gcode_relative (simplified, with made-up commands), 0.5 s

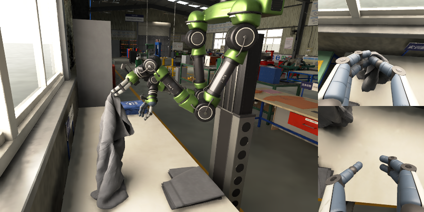R 420 -220 282, 42 -1 -91, 21 -97 11, 39, tips 0 -29 145, 12 28 147, -12 28 147. L 633 19 507, 80 10 -60, 3 -99 -13, 0, tips 0 3 140, 12 -8 145, -12 -6 144. Base. Camera 757 1062 746, -31 -91 -28, -95 32 3

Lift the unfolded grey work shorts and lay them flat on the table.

T1 G91 G1 X0.0 Y0.0 Z0.0 A0.0 B0.0 C0.0 S39.9
T2 G91 G1 X-2.2 Y-15.5 Z65.9 A-2.6 B-10.0 C-1.4 S0.0
